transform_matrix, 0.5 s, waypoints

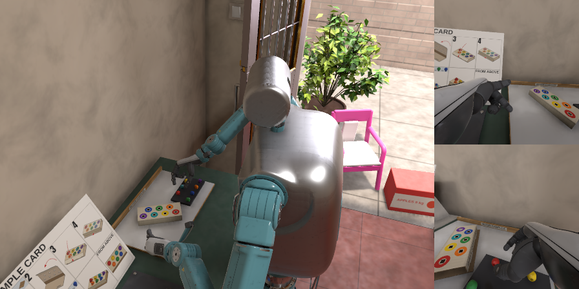R 457 -224 63, 5 64 -77, 100 -8 0, 21, tips 15 22 124, 16 72 125, 6 44 74. L 392 122 104, 17 -68 -71, -97 -24 0, 0, tips 52 -87 90, 16 -56 126, 6 -44 74. Base. Camera -14 894 1117, 22 -79 -58, -96 -28 1
right matrix: 0.060 0.997 0.054 0.457 0.766 -0.081 0.638 -0.224 0.640 0.003 -0.768 0.063; gripper: 0.021; thumb: 0.015 0.022 0.124; index: 0.016 0.072 0.125; middle: 0.006 0.044 0.074
left matrix: 0.172 -0.970 0.169 0.392 -0.688 -0.241 -0.685 0.122 0.706 0.001 -0.709 0.104; gripper: 0.000; thumb: 0.052 -0.087 0.090; index: 0.016 -0.056 0.126; middle: 0.006 -0.044 0.074
base: 0.000 0.000 0.000

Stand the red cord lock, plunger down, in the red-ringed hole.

right matrix: 0.060 0.997 0.054 0.458 0.766 -0.081 0.638 -0.207 0.640 0.003 -0.768 0.037; gripper: 0.014; thumb: 0.015 0.028 0.124; index: 0.016 0.066 0.125
left matrix: 0.172 -0.970 0.169 0.392 -0.688 -0.241 -0.685 0.122 0.705 0.001 -0.709 0.104; thumb: 0.031 -0.045 0.080; index: 0.011 -0.052 0.126; middle: 0.006 -0.044 0.075
